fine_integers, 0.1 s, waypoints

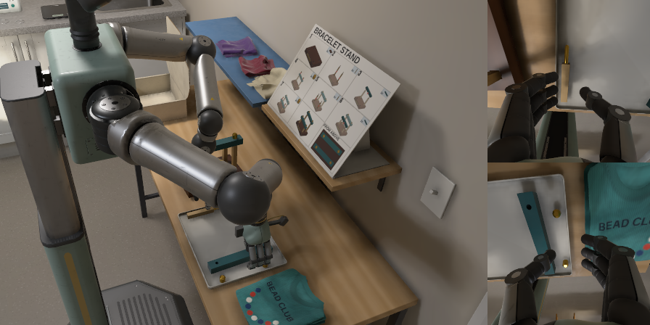R 379 -334 101, 0 0 -100, -1 -100 0, 40, tips 0 -30 145, 23 28 147, 0 28 146, -23 28 147. L 336 -34 72, 0 0 -100, 0 -100 0, 34, tips 0 27 145, 23 -25 146, 0 -25 146, -23 -25 146. Base. Camera -17 -1105 1113, 33 72 -61, 92 -39 3
37950,-33365,10125,31379,-129,24,4020,0,-3013,14486,2303,2779,14658,0,2778,14648,-2303,2796,14664,33643,-3433,7228,31406,-40,14,3369,0,2682,14455,2303,-2470,14649,0,-2457,14632,-2303,-2456,14625,0,0,0

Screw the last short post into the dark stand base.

37970,-33258,10155,31364,-223,32,3996,0,-3028,14490,2303,2751,14665,0,2758,14684,-2303,2817,14699,33624,-3476,6190,31384,-2,27,3457,0,2675,14443,2303,-2397,14643,0,-2467,14626,-2303,-2467,14619,22,-33,-2
